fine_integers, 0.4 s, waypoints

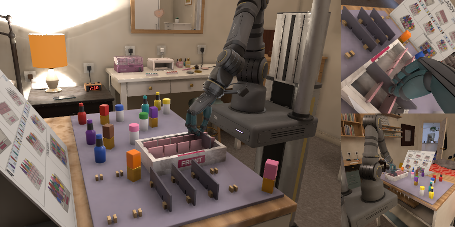R 398 210 79, -5 -2 -100, 100 4 -5, 0, tips 13 33 104, 18 45 104, 4 45 104. Base. Camera 767 843 377, -38 -87 -32, -92 39 2
39831,21037,7940,-21550,-22547,678,0,1318,3343,10440,1805,4541,10425,373,4533,10388,0,0,0

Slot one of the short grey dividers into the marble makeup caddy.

39833,20972,7400,-21553,-22481,666,0,1273,4530,10011,1738,3884,10151,392,4051,10154,-8,-55,0
